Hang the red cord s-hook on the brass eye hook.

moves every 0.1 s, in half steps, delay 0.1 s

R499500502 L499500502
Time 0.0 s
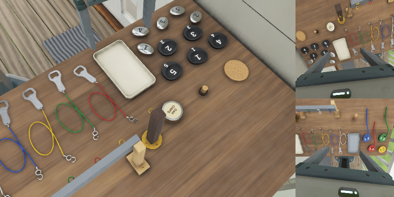C564 R389597273500600500412500452128e310545247 L491612345500600500412500452128e464550425

L495508497
L490520492498498499481
L484548480492494493500
L479578468484490487460
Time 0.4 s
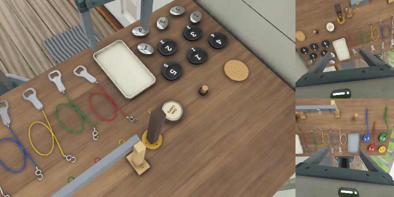C564 R389597273500600500412500452128e310545247 L489615343501600499413500451109e465551425

L479604459476484482500
L485620453471482479470
L495626451469480478500
L505628450467480477481
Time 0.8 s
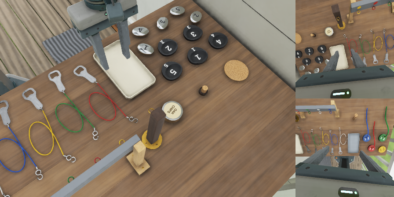C564 R389597273500600500412500452128e310545247 L487634336514598485418503442050e468563430

L514626450467480477500e517598514
L524624449467478477500e517586503
L532620451471480479500e516540479
L537614454476484482500e517490450
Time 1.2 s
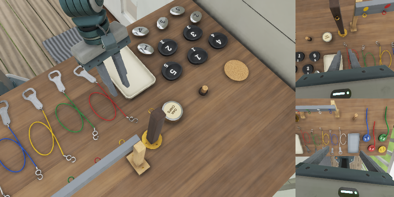C564 R389597273500600500412500452128e310545247 L491656327529591471427501432031e471576429

R497502501 L534602459483490486500e518466430
L529590464e520474424
L523572471e517490436
L518550480e512498454
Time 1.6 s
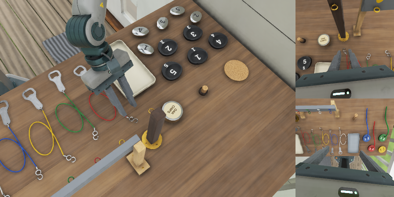C564 R389597273500600500412500452128e310545247 L496672321536587466430500429031e474571417

L512528491e506502476
L507512495e503502490
Le501502498
hold
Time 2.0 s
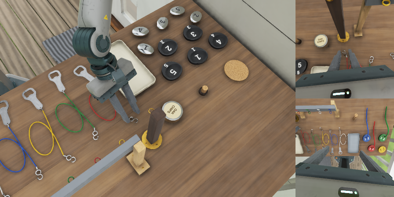C564 R389597273500600500412500452128e310545247 L498676319536587465430500429031e475571414

L499500502
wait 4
L498500503
hold
hold
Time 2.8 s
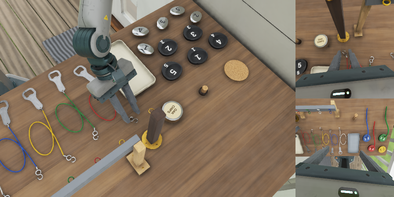C564 R389597273500600500412500452128e310546247 L498676319536587465430500429031e475571414

hold
L499502502498500499495
L500504500
L500508500500498500500
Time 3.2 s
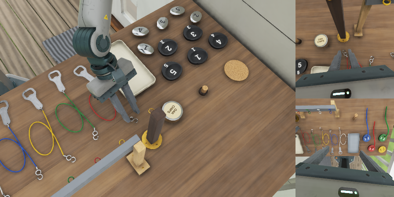C564 R389597273500600500412500452128e310546247 L498676319536587465430500429026e475572415

L503510499
L503512499500498500500
L503514499
L500514500
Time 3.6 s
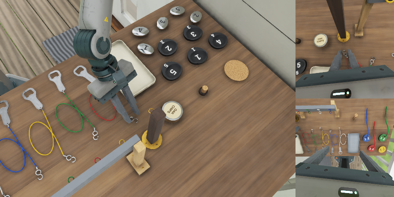C564 R389597273500600500412500452128e310546247 L498678319536587466431500428026e475572413

L500512500
L500512500500498500500
L500512500
L499512502
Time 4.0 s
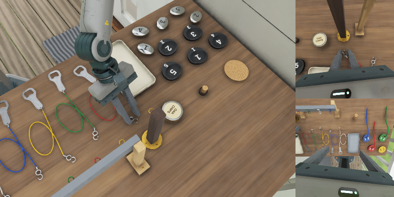C564 R389597273500600500412500452128e310546247 L499680319536587466431500427026e476573411

L499512502
L499512502
L499510502
L497510501
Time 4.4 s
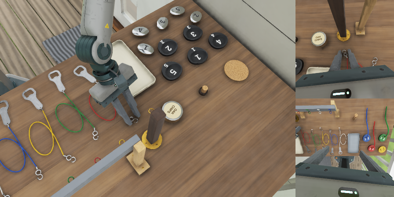C564 R389597273500600500412500452128e310546247 L499682319536587466432500427026e476573410

L497508501
L497508501
L499508502
L499500502
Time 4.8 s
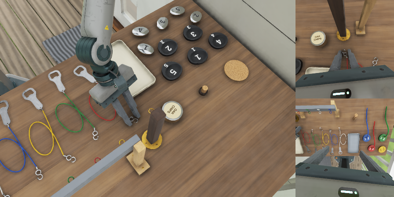C564 R389597273500600500412500452128e310546247 L499683319537586466432500427026e476574410

hold
hold
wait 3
L501500498
L499500497500500500474
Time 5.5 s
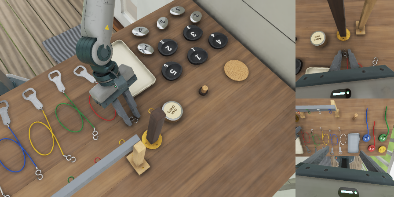C564 R389597273500600500412500452128e310546247 L499683319536587466431500427026e476574410

hold
hold
L500500500
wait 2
L499498502
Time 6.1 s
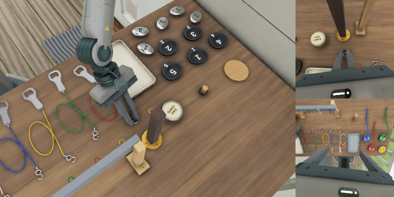C564 R389597273500600500412500452128e310546247 L499683318536587466431500427015e476573409

L495490504499500497500
L494476506498502495500
L493460508500504484500
L493448508498504471500
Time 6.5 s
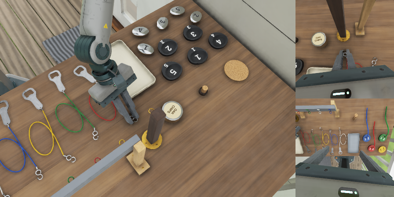C564 R389597273500600500412500452128e310546247 L498679319539585465431502428015e475574412

L496440507496506461500
L498436503496506454500
L502436501496508454500
L504436497497508452500
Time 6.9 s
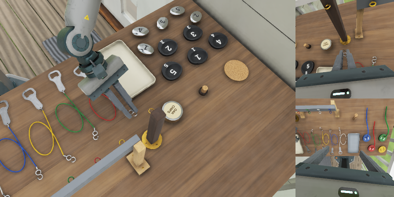C564 R389597273500600500412500452128e310546247 L498669320557573462430518431015e475576417

L505438498497508452500
L508438498495506451500
L511440497495506451500
L512440495495508451500
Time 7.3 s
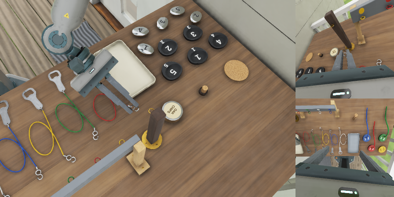C564 R389597273500600500412500452128e310546247 L500658319573554458435535433015e475577415

L513442493497508452500
L513444493496508454500
L516444493496508454500
L516448493497506457500
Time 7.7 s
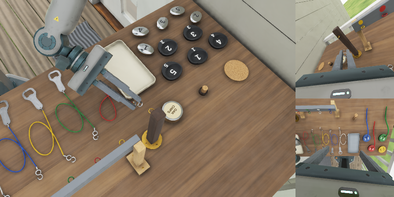C564 R389597273500600500412500452128e310546247 L502648318582531453443551435015e476577411

L516454493498504467500
L511462492498502478500
L506476497
L503488499498502495500
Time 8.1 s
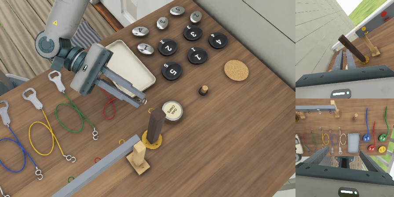C564 R389597273500600500412500452128e310546247 L505641316585518451451558435015e477577409

hold
hold
hold
L501496498
L504488493
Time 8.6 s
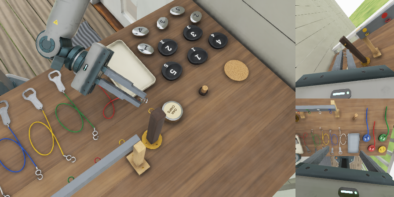C564 R389597273500600500412500452128e310546247 L505641316585517450451558436015e477577410

L510480487
L511476484
L512478482
L510484483
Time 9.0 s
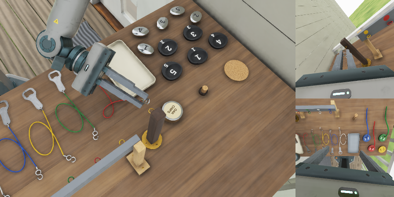C564 R389597273500600500412500452128e310546247 L507638314585517450451558435015e476575409

L508492486
L506498490
L504504493
L503508495
